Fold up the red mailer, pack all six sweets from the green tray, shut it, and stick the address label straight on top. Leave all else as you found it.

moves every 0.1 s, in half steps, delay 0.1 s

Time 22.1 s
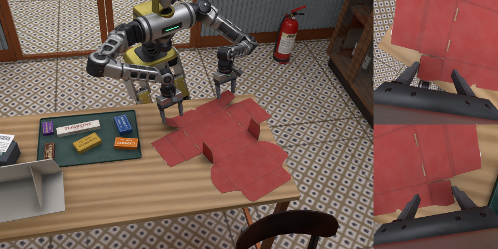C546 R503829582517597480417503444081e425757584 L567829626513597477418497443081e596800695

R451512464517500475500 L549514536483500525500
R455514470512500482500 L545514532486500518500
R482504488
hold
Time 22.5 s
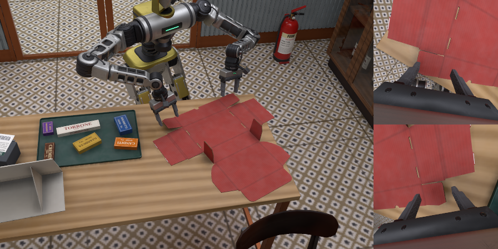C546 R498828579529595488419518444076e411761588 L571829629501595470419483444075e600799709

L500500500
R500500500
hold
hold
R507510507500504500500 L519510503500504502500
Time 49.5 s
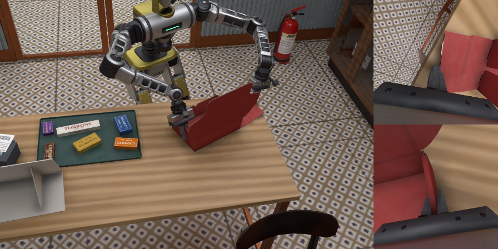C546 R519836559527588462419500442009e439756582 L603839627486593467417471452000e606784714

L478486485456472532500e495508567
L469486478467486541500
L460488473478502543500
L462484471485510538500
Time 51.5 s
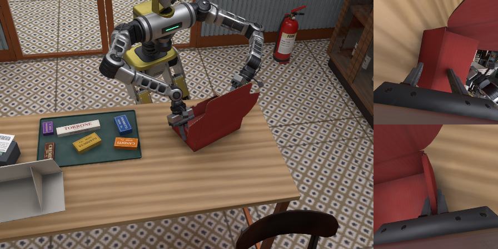C546 R518836559527589462419500442009e438756582 L568821602458571444441431457059e604788706

L473524480539500446496e473444395
L490530485538498440500e464448400
L505534489532496437492e457454409
L514544488522496442500
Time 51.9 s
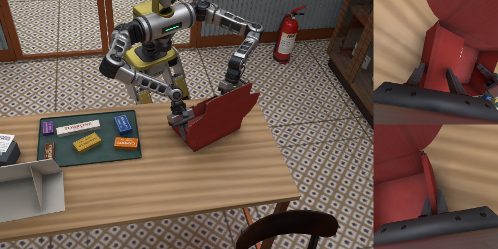C546 R518836559527589462418500442009e439756582 L563824599492593465422472444050e599776685

L520554483509496450493
L524560485499498464500
L520542483487500480500
L513522492489500491500
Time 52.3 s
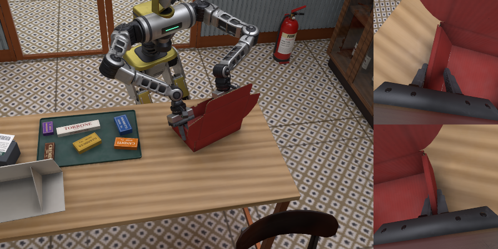C546 R518836558527589462418500443009e439756582 L567832596523592468419500442040e592773674

L508512497495500497500
hold
hold
L512504502506500487460
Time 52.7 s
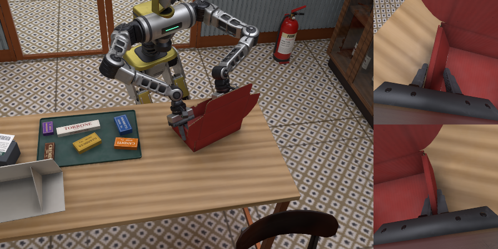C546 R518836558527589462418500443009e439756582 L568834595526590464419500442040e592774675

L521504503509500475500
L516504500507500479500
L497506494505500491500
hold
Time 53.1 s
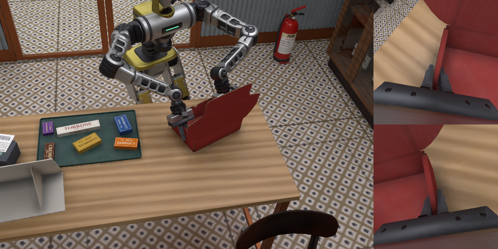C546 R518836558526589462418500443009e438757582 L571834596534588467419510442013e591773673

L499506496
L499504496500498500500
L499504496495498505500
L499504496493496509500
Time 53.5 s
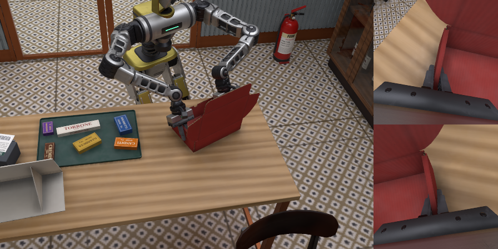C546 R518836558527589462418501443009e438757582 L571833596530588464418504443009e593773675

L501502496493496509500
L501496496495496507500
hold
hold
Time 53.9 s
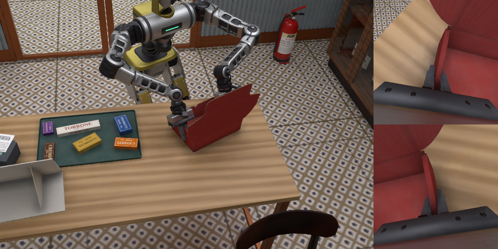C546 R518836558526589462418500443009e438756582 L571834596527588461419499442008e594775677

L501508496498498502508
L502518498500498500500
L502526498502498498500
L502534498
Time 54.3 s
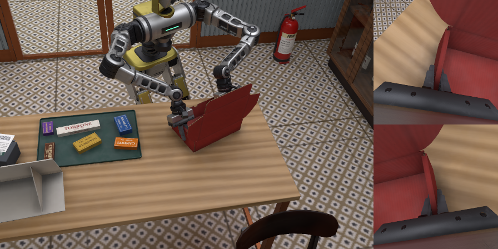C546 R518836558526589462418500443009e439756582 L571834596528588461419500442009e594775677

L502534500502500502508
L502534500
hold
hold
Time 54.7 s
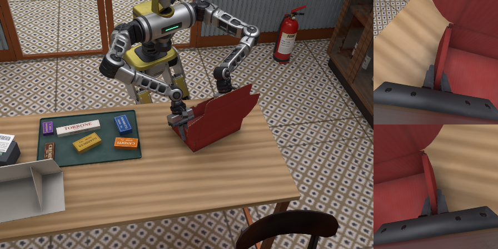C546 R518836558526589462418500443009e439756582 L571836596527589462419500442010e594776677

hold
hold
hold
hold
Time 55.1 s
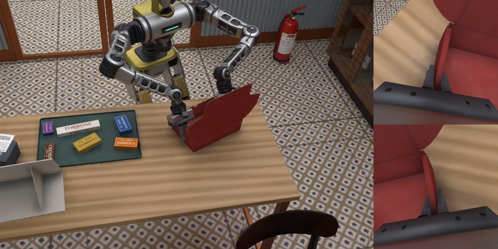C546 R518836558526589462418500443009e439757582 L571836596527589462419500442009e594776677

R506512501500496498525 L502514498498500498524
R508500497 L502500498
R508476497500496498500 L504476497
R505448495 L504450497
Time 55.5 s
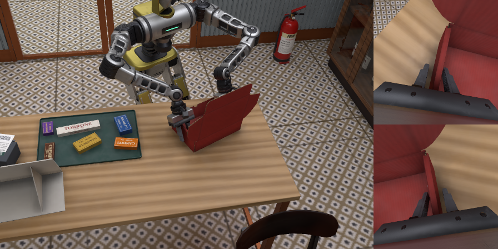C546 R519835558527589463419500442034e438756582 L571835596526589463419500442034e594775677

R497414496e477460509 L504418501
R486398490e469456512 L510400511500498498500
R455420470e445474514 L531414534
R420458450e422496517 L555440559
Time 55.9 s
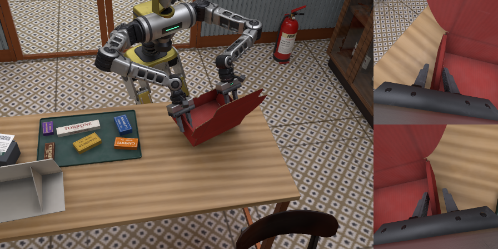C546 R517817556528588462419501441034e434749584 L572817597527588462419500442034e595767678

R392488448501502504500 L577456576
R500500500500500500500 L500500500500500500497
R514508498500498500489 L497512490500502502497
L503510494499504504497
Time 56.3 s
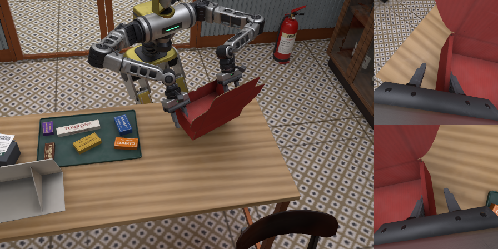C546 R513812556530588463420502440038e427747586 L572811601527588460418499442055e598763683

L498504498497506505500
R496500501502498498500
L500502502500502502497
hold
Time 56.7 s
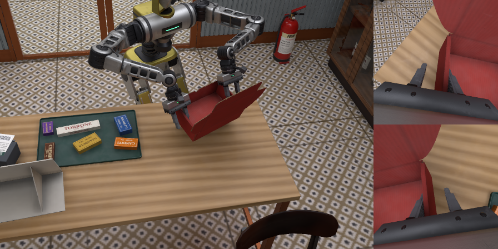C546 R514813556532588464421503439043e427748585 L572811600525588459418497443045e598764683

L502504502500500500497
hold
L504504501500500500497
hold
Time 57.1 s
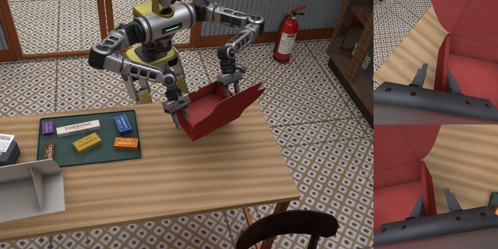C546 R514813556532588464421504439043e427748585 L571811600524588459417497444039e598764683

L505502503
R497512496500500502497 L505514503500500500497
R497536496 L505538503
R495558497500500500497 L506556503502498498497
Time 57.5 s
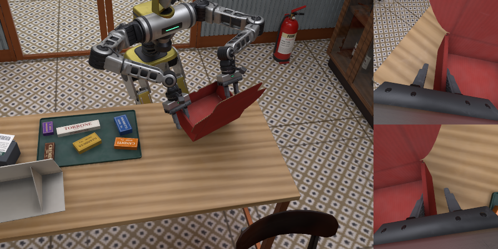C546 R515814556532588464421503438042e427748585 L571813600524588458417496444037e598764683

R494564497e505522493 L504562501
R494560497500500500497e511516494 L506560503500498500497
R495550497e509516495 L506552503
R493540495500500502497 L507542505500500500497
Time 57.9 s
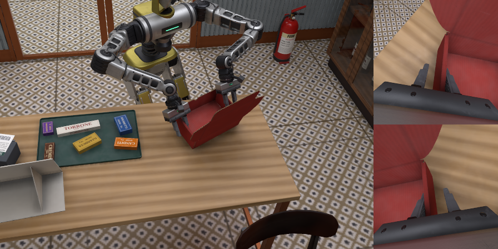C546 R515827557532588464422504438038e430752584 L571825600524588459417496444035e598770682

R491532495 L506532503
R498528498500502502497 L502526500
R511518507 L491516491
R518508514500500500497 L484506488
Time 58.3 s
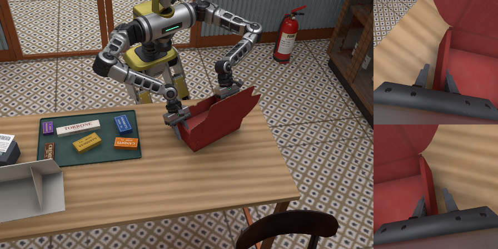C546 R515832557532588464421503439034e432755583 L571831599525588459417497444032e597774682

L487500492500500500500
hold
R500502500
hold
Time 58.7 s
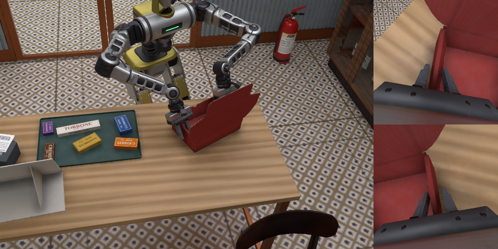C546 R518832559532588464421504439032e434755582 L569831598525588459417497444032e596774680

hold
hold
hold
R498502500
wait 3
R507508491495502511497 L509516491507496491497
R512514486488502518500 L516528484514492484500
R511512488488500518471 L512522486514494484471
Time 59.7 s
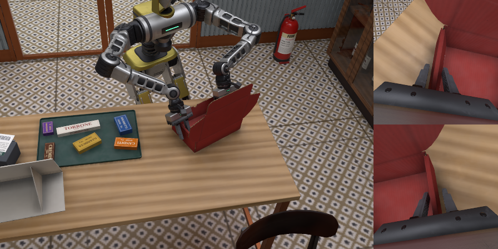C546 R518833558529588463421501439029e436755582 L569832597527588461418499443029e595774678

R503506495490500514500 L505508495510498486500
R505504503493498509500 L496504499507500491500
R505502505493500509500 L496504499507500491500
R505502505493500509500
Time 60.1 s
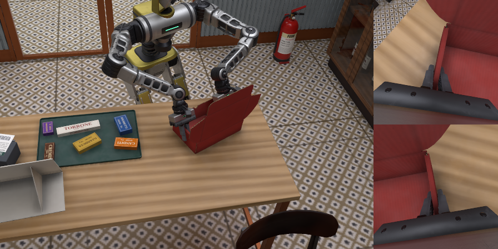C546 R519834556523588458421492439011e441755582 L571835596534588466420508441012e592774674

L496502499
R505500505498500502500 L496500499502498498500
R505498505505500495500 L496498499497498505500
R503496504507500491500 L498496498493498509500
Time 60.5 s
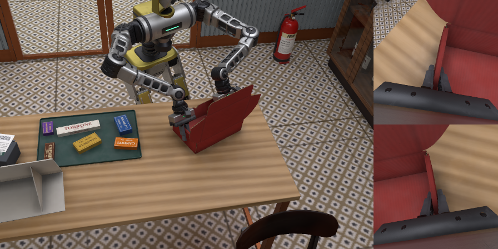C546 R519834556525588460420495440010e440756582 L571835596531588465419505441010e592775675

R503494504507498491500 L500496500493498509500
R502494502505498491500 L500494500495498507500
hold
L502498498
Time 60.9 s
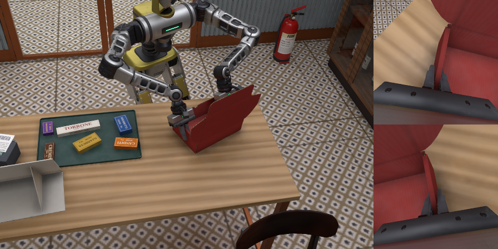C546 R519834556528588463420501440009e437756582 L571834596527588462420499440008e594776677

hold
R500500502505496493507
R500508502503496495500e496500501
R500520502500496500507
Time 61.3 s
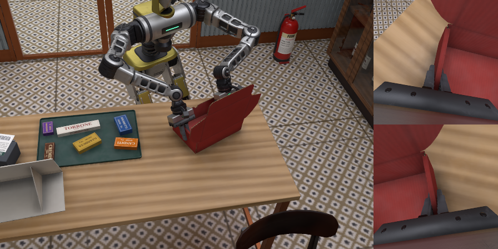C546 R519834556529588463420501440009e437756582 L571834596527588462420499440008e594776677

R500526502 L500496498
R496536503
R496544503
R496548503
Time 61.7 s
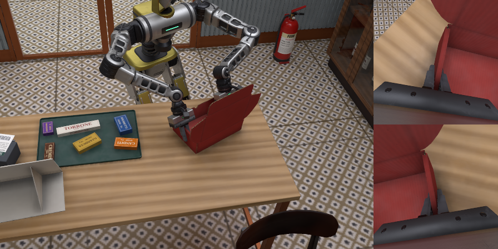C546 R519835556529588462420500440009e439757582 L571834596528588462420500440008e594776677

R496546503
hold
hold
hold
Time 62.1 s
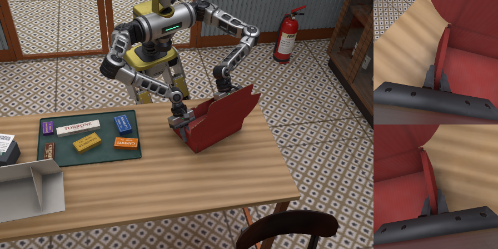C546 R519837557528589464420501440009e439757582 L571834596528588462420500440008e594776677

R498528500497498496521 L499508496499502504507e505500507
R498516500 L499520496500502502500e500500500
R498506498 L500528498
R497496496 L500538500
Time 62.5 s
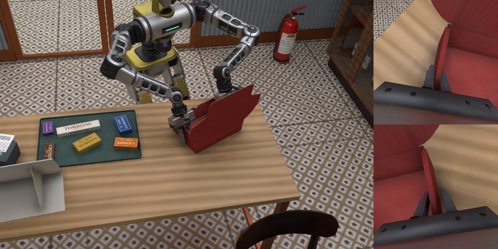C546 R519837557527590466420501440030e439757582 L571835596528588462420499440009e594775677

R499492496 L498546500502500502507
R501490494 L498552502
hold
R501498496
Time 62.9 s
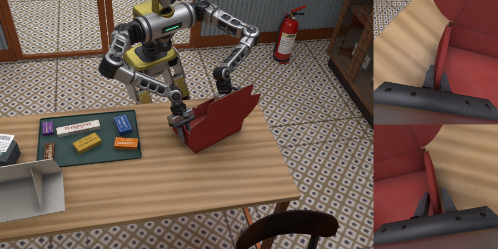C546 R519835557529589464421501439030e438757582 L571836596528589462420500440009e593776676

L500544500
hold
hold
hold
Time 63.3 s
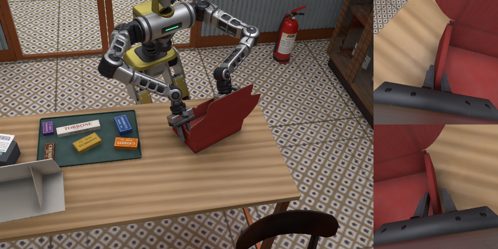C546 R519834557529588463421501439030e437757582 L571836596527589463420499440009e593776676

hold
hold
hold
hold
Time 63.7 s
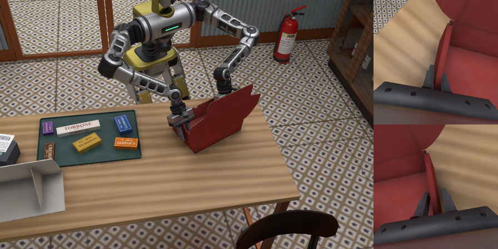C546 R519834557529588463421501439030e437757582 L571837596527589463420499440009e593776676

hold
hold
hold
hold
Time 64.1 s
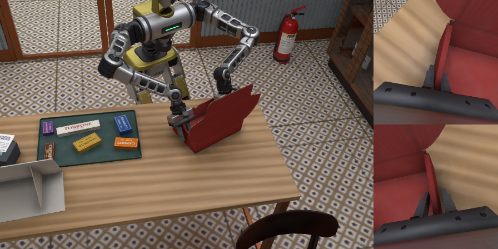C546 R519834557529588463421501439030e437757582 L571837596527589464420499440009e593776676

hold
hold
hold
hold
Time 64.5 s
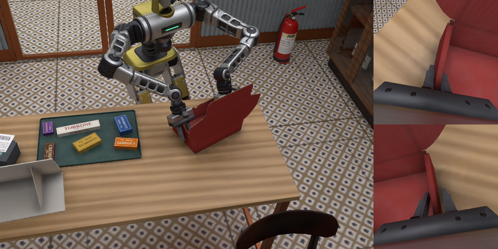C546 R519834557529588463421501439030e437756582 L571837596526589464420499440009e593776676

hold
hold
R505504491491500511470 L502540500495500497516
R507506489485502520500e551484501
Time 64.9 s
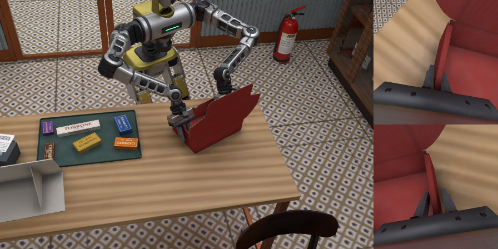C546 R519834557529588463421501439030e437756582 L571837596526589464420499440009e593776676

R507504491486502518500e543486502 L502530500
R503506495491500511500 L502516500495500495500
L502506498
R500506498 L502498500
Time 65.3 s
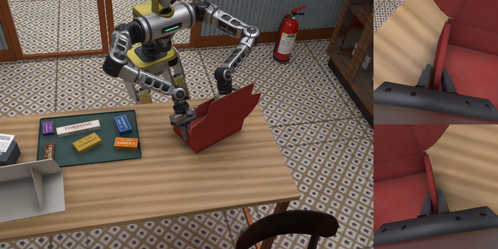C546 R520834556523588459421492440011e442755582 L571837596525590464419498441025e594776677

R498504498498502502500 L502494500
R498504498503502495500 L502496500
R496504499507502493500 L502498500
R498500498507502491500
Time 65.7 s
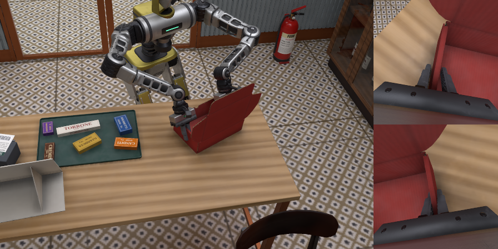C546 R520834556527588462421498439009e440755582 L571835596527589462420499440025e594775677

R502494500505502491500
hold
hold
hold
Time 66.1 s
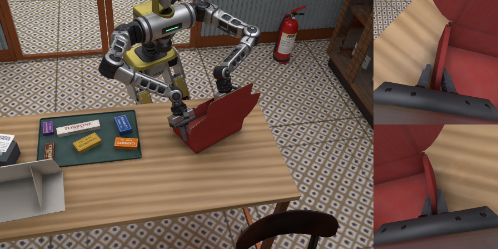C546 R520834555529588463420501440008e438756582 L571835596527588462420499440025e594775677

R500510502504500497507
R500520502500500500500
R498528502500500502500
R496538501500500502507
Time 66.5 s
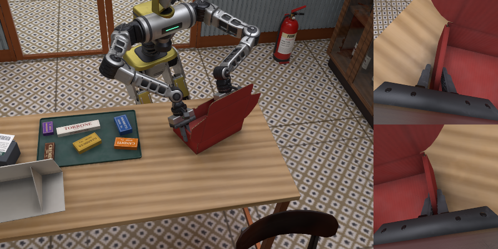C546 R520834555529588462420501440009e438757582 L571835596527588462420499440025e594775677

R496548503
R496552503504500501507
R496552503
R496544501498502500507
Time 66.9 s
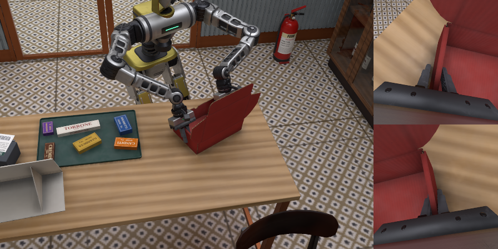C546 R520837556528589464420501440010e439758582 L571835596528588462420499440025e594775677

hold
R498542498497500496500
Re502516498
R498542498
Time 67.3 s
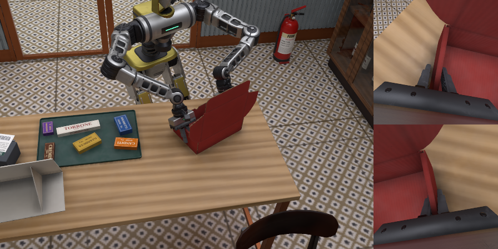C546 R520837556528589464420501440010e440758582 L571835596528588462420499440025e594775677

hold
R498540498495500497524 L501504496500500500508
R498528498
R497514496
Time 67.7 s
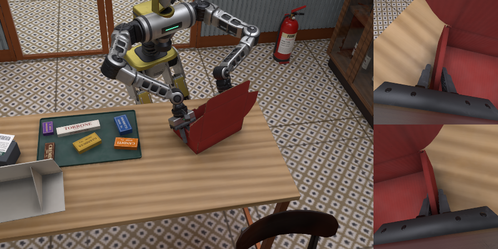C546 R520837556528590465420501439030e440757582 L571835596528588461420499440034e594775677

R497496496 L503498494
R497480496 L506492487502502500500
R497460496 L505472489
R497440496e485470506 L502448498
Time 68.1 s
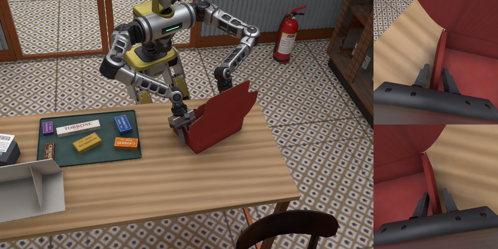C546 R520835556528589464420501440033e439757582 L572835594528588462419500441033e593775676

R493418493e479458511 L505420505
R482404488500500500500 L512406512
R449428467 L534422538
R416468447 L555448563
